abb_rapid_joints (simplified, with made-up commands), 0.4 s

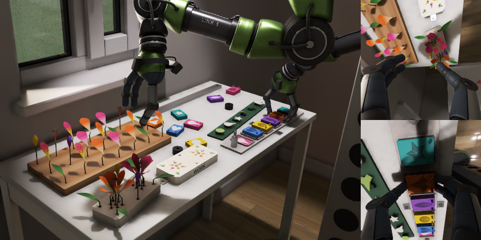R joints -6 -34 96 -10 -22 -166, 257 -210 30, 0 0 -100, -100 0 0, 54, tips 0 -36 145, 12 35 147, -12 35 146. L joints 30 -14 117 -32 -112 -55, 316 421 221, 24 14 -96, -92 35 -18, 64, tips 0 41 146, 12 -40 147, -12 -40 147. Torso joints 789. Base. Camera -318 1021 608, 58 -69 -43, -76 -65 4
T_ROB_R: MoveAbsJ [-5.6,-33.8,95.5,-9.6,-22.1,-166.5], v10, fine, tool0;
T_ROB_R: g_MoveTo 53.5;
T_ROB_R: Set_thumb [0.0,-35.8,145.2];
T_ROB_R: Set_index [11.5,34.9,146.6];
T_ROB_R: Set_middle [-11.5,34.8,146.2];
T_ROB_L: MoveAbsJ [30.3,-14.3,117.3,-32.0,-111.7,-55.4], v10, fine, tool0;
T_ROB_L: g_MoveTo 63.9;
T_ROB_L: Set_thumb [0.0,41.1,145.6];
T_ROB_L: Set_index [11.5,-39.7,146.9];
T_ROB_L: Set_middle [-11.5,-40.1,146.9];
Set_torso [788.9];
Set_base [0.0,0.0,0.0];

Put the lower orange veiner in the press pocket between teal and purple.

T_ROB_R: MoveAbsJ [-5.7,-33.7,95.3,-9.8,-22.1,-166.1], v10, fine, tool0;
T_ROB_R: g_MoveTo 62.4;
T_ROB_R: Set_thumb [0.0,-40.3,145.2];
T_ROB_R: Set_index [11.5,39.4,146.9];
T_ROB_R: Set_middle [-11.5,39.3,146.5];
T_ROB_L: g_MoveTo 64.3;
T_ROB_L: Set_thumb [0.0,40.6,145.6];
T_ROB_L: Set_index [11.5,-39.4,146.9];
T_ROB_L: Set_middle [-11.5,-40.0,146.9];
Set_base [0.1,0.2,0.0];
